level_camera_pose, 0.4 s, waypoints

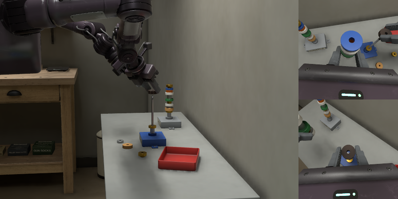R 13 257 1620, 43 71 56, 79 0 -61, 34. L -37 250 1743, 70 71 -12, -17 0 -99, 34. Base. Camera 467, 0 18 98, 100 0 0
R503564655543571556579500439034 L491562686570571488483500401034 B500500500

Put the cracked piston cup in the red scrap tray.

R510565639548571551573500431031 L491562686570571488483500401000
